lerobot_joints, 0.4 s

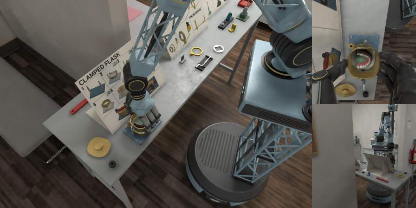R joints -32 41 0 116 1 24 -131, 542 310 82, -3 0 -100, -95 30 3, 86, tips 0 -56 176, 30 49 178, 0 53 178, -30 49 178. Torso joints 655. Base. Camera 303 749 924, 20 -53 -83, -93 -36 0
{"j1.pos": -32.0, "j2.pos": 40.6, "j3.pos": 0.5, "j4.pos": 116.3, "j5.pos": 1.4, "j6.pos": 24.3, "j7.pos": -131.4, "grip.pos": 56, "thumb_x.pos": 0.0, "thumb_y.pos": -55.8, "thumb_z.pos": 175.8, "index_x.pos": 30.3, "index_y.pos": 48.9, "index_z.pos": 177.7, "middle_x.pos": 0.0, "middle_y.pos": 53.0, "middle_z.pos": 178.0, "ring_x.pos": -30.3, "ring_y.pos": 48.9, "ring_z.pos": 177.7, "t1.pos": 655.1, "forward.pos": 0.0, "left.pos": 0.0, "turn_left.pos": 0.0}

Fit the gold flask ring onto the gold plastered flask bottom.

{"j1.pos": -31.9, "j2.pos": 41.4, "j3.pos": 0.6, "j4.pos": 116.1, "j5.pos": 1.3, "j6.pos": 23.6, "j7.pos": -131.3, "grip.pos": 46, "thumb_x.pos": 0.0, "thumb_y.pos": -35.9, "thumb_z.pos": 173.4, "index_x.pos": 30.3, "index_y.pos": 38.0, "index_z.pos": 176.7, "middle_x.pos": 0.0, "middle_y.pos": 35.9, "middle_z.pos": 176.2, "ring_x.pos": -30.3, "ring_y.pos": 40.3, "ring_z.pos": 176.9, "t1.pos": 655.2, "forward.pos": -0.1, "left.pos": 0.0, "turn_left.pos": 0.0}
